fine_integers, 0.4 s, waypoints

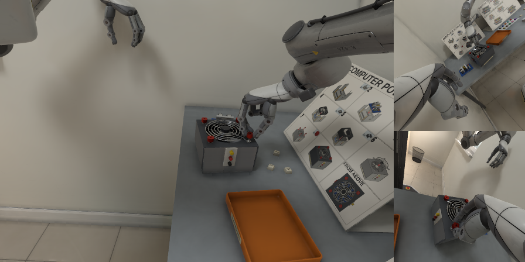R 540 -217 118, 0 5 -100, -13 99 5, 6, tips 17 38 134, 26 65 136, 6 56 134, -11 47 60. L 502 257 270, 0 0 -100, -56 83 0, 49, tips 13 -18 134, 25 -84 135, 6 -84 135, -11 -84 131. Base. Camera -1 -447 438, 69 52 -50, 63 -77 7
53979,-21687,11767,-2050,31301,762,616,1655,3826,13387,2602,6495,13586,627,5628,13357,-1067,4687,6031,50155,25661,27048,9168,-30034,56,4920,1331,-1847,13399,2477,-8390,13546,635,-8383,13517,-1127,-8437,13129,0,0,0

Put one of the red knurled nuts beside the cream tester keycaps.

54033,-21710,13387,-2050,31334,771,0,1557,5178,12962,2361,5183,13121,627,5729,13357,-1065,4630,6059,50222,25645,27003,9163,-30026,72,4942,1310,-1820,13400,2473,-8389,13516,682,-8381,13526,-1131,-8388,13126,5,1,0
